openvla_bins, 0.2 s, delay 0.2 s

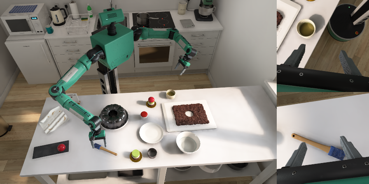R -287 396 1476, 7 89 45, -99 11 -5, 78. L 370 -196 1857, -44 74 51, -37 -66 65, 80. Base. Camera 1443, -2 -69 -73

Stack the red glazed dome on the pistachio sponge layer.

90 126 134 128 136 136 182 128 128 128 128 128 128 186 128 128 128
